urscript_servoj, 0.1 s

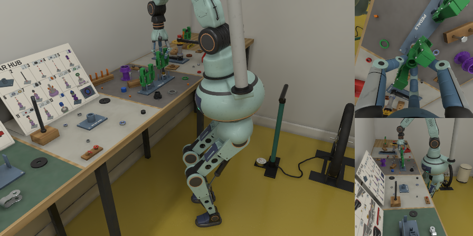R joints 49 9 127 11 41 -29, 218 -263 940, -3 4 -100, 88 -47 -5, 16, tips 0 -22 147, 13 8 145, -9 6 145. Torso joints 250. Base. Camera 205 1269 1428, -3 -86 -50, -100 6 -4
servoj([0.8526, 0.1632, 2.2232, 0.1901, 0.7112, -0.5106])
rq_move(226)
set_thumb([0.000, -0.022, 0.147])
set_index([0.013, 0.008, 0.145])
set_middle([-0.009, 0.006, 0.145])
set_torso([0.250])
set_base([0.000, 0.000, 0.0000])

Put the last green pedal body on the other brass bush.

servoj([0.8461, 0.2071, 2.2398, 0.2054, 0.6497, -0.5228])
rq_move(253)
set_thumb([0.000, -0.013, 0.143])
set_index([0.009, 0.000, 0.142])
set_middle([-0.009, 0.002, 0.144])
set_base([0.000, 0.000, -0.0001])
